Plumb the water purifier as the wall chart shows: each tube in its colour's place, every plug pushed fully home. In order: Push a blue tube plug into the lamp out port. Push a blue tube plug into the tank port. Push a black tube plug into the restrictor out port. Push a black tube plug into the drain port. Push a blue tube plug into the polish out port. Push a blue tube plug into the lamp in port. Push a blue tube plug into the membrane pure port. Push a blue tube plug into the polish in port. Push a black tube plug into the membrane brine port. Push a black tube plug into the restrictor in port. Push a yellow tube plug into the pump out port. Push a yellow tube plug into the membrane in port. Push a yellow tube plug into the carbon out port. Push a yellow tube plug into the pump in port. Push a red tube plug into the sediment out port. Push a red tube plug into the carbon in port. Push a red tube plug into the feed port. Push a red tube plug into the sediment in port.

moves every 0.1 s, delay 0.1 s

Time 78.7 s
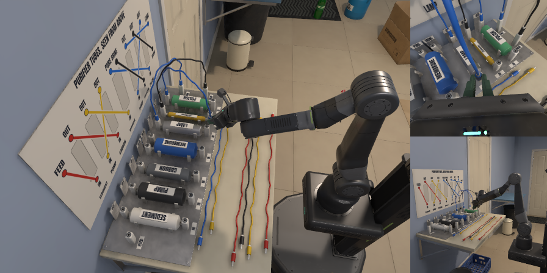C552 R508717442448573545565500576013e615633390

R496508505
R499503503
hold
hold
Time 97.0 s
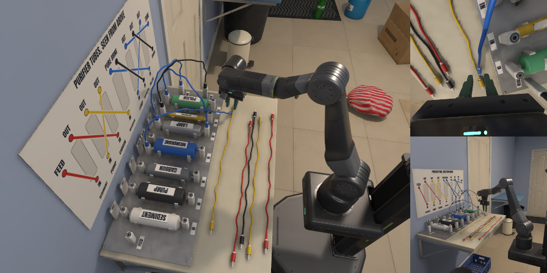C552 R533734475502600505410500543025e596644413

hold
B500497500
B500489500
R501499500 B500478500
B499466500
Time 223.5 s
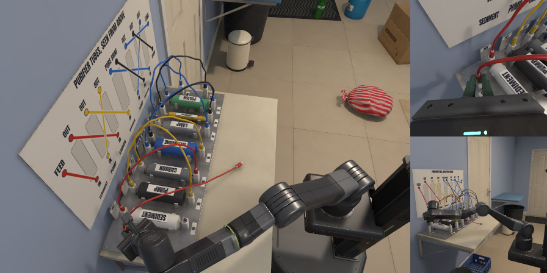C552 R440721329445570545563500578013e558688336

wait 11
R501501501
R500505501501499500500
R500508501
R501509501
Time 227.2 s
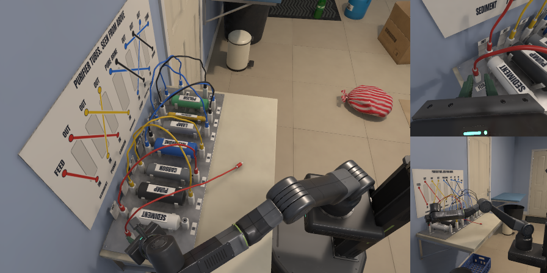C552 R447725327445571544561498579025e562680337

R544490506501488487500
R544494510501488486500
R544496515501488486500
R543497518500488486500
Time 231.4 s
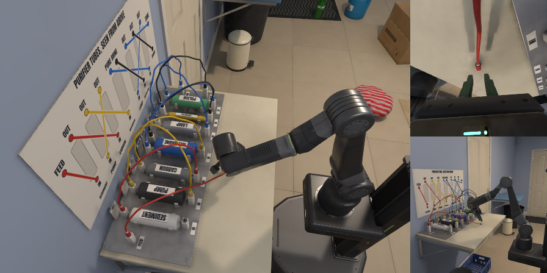C552 R538738405532589533428500569025e597639378

R501513501
R501510500
R501507500
R501503500
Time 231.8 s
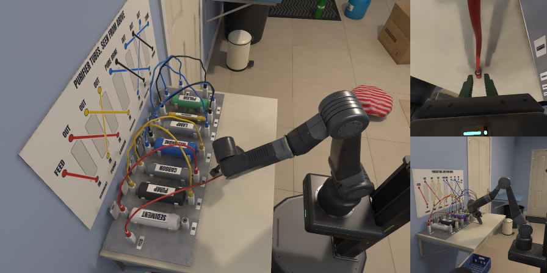C552 R538745405531589532428500570025e595640378

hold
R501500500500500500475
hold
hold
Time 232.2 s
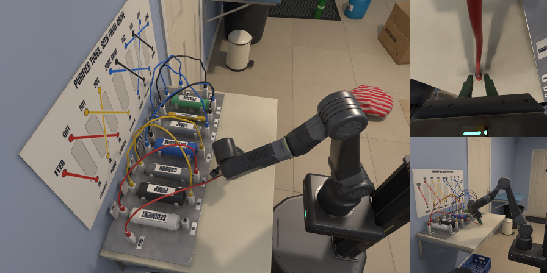C552 R538746405531589532428500570025e594640378

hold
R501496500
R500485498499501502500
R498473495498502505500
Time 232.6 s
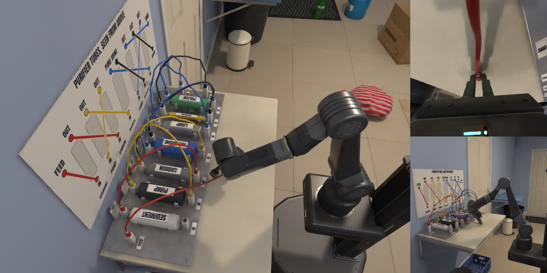C552 R538744405531590532429500570013e594640378

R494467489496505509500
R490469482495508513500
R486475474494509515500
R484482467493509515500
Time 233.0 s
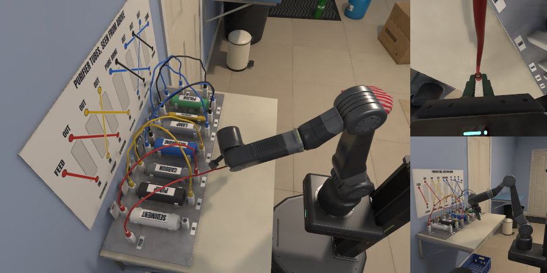C552 R534731399519595524436493576015e604636379

R481487464493509515500
R481489463493509515500
R481490464493509516500
R481489464493509516500
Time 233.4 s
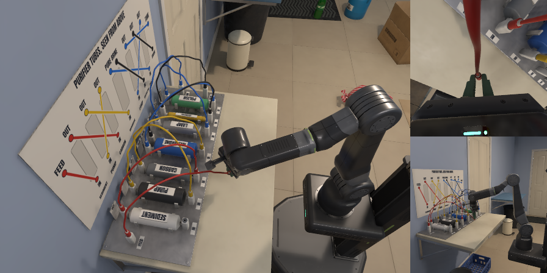C552 R525726383499599513449488585013e611634377

R481488464493509516500
R480487464493508516500
R481487465493508516500
R481487465493509516500
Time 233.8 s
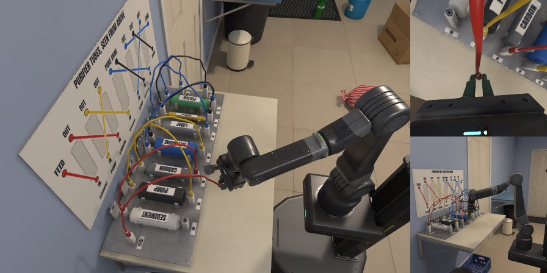C552 R516720367476597505464487592013e616633375

R480487466493509516500
R480487466493509515500
R478488467493509515500
R475490469493509516500
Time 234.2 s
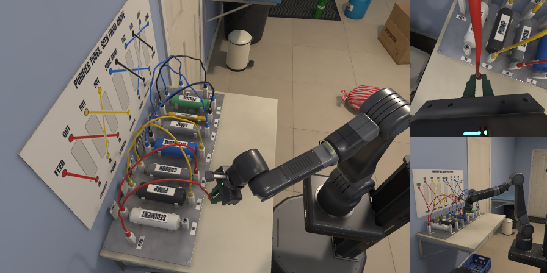C552 R507715352455589500481490598013e618632372

R471495475494508516500
R468501482494508516500
R469509491494508514500
R474515497495506512500
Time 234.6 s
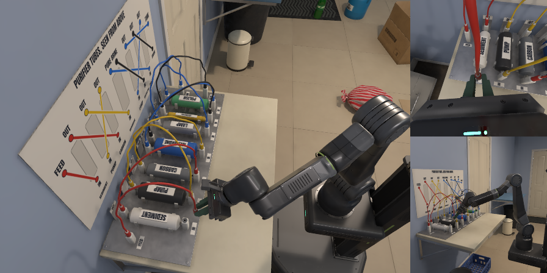C552 R494714342436577500496496600013e613634368

R481516501497503507500
R487515502499501503500
R493508502
hold
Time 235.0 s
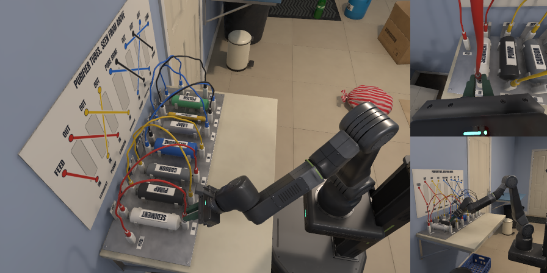C552 R486721341429571500500500600013e605637365

R501499501
R501500501
hold
hold
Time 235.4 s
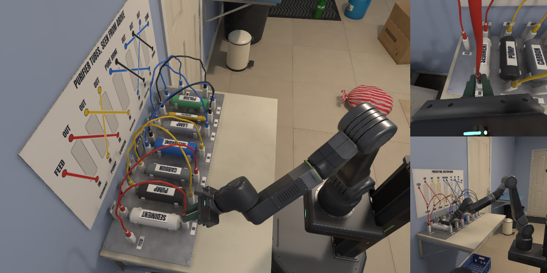C552 R486721341429571500500500600013e605637365

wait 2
R501500502499502495500
R502501502498503490500
R502504500498501492500
R502507500
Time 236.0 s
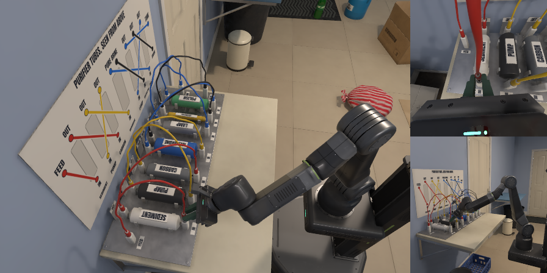C552 R486721342434576501503501600013e604638364

R501508501
R501508501
R500511501
R500513501
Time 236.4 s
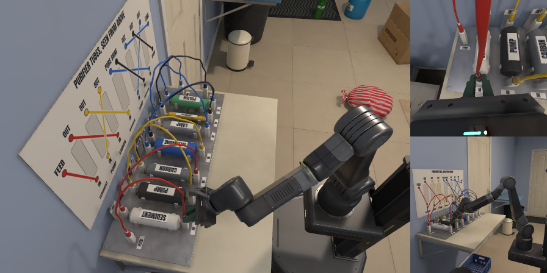C552 R486725342437577500503502600013e602639364

R499515501
R499516501
R499516501
hold
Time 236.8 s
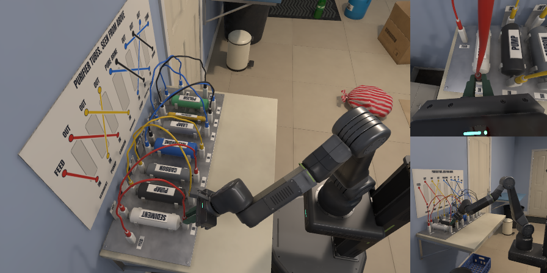C552 R486729342435576500502502600014e600639363

hold
R500506501
R501501501500501497511
R501500501
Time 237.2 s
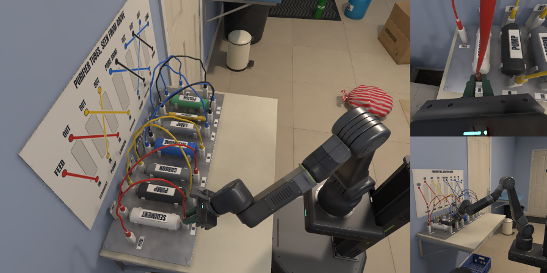C552 R486729342435576500502502600013e600639363

hold
hold
R503498500
R513490501
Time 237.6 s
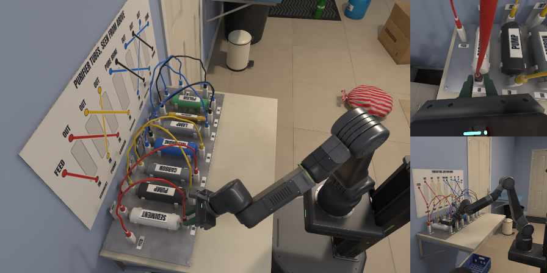C552 R486729342437577500503502600024e600640363

R524481503
R534473507
R541471510
R544469510
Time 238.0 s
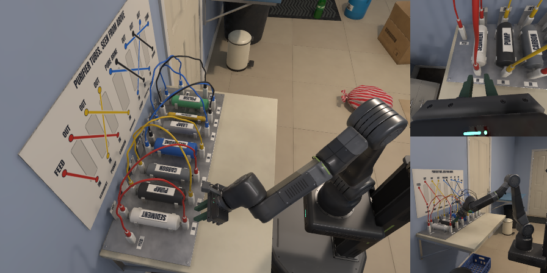C552 R497720343437577500503502600024e610635367

R545469508
R546469506
R546471505
R544476504
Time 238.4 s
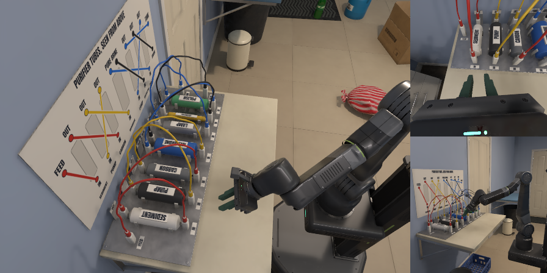C552 R517707346436577500503502600024e631630377

R539483502
R528497501
R517509501
R507510501
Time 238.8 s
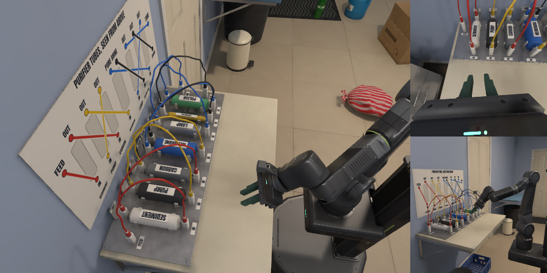C552 R532702347436577500503502600024e646630386

hold
hold
hold
hold
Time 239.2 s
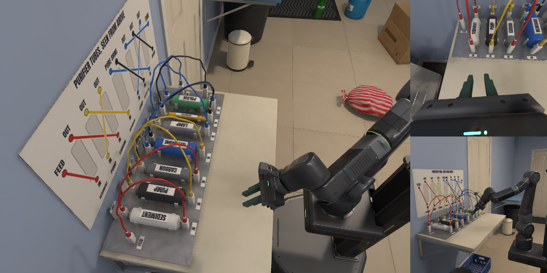C552 R533704347437577500503502600024e647630387

hold
hold
hold
hold
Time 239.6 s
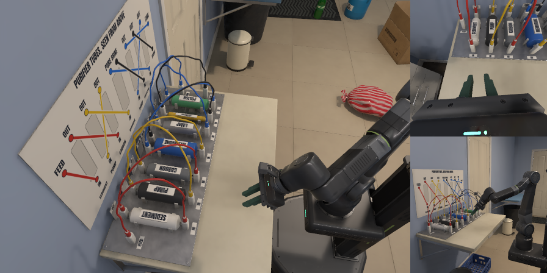C552 R533704347437577500503502600024e647630387

hold
hold
hold
hold
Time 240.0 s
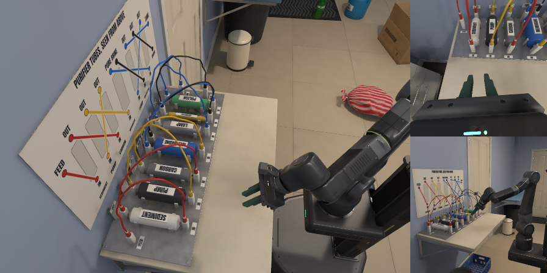C552 R533704347437577500503502600024e647630387

done
